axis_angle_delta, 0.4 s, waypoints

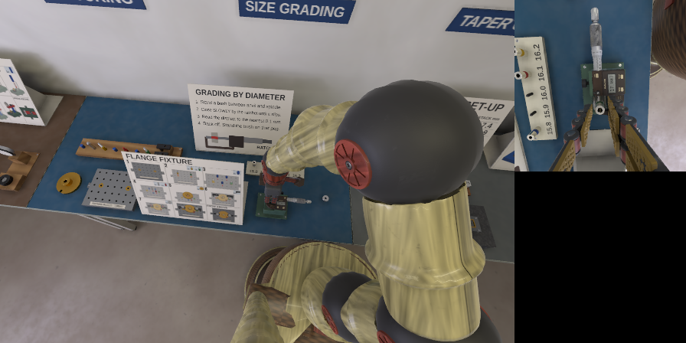R 315 234 114, -1 1 -100, -99 -16 1, 26. Camera 32 211 941, 40 11 -91, 27 -96 0

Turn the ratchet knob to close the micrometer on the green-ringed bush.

position: 0.3 -1.0 1.5
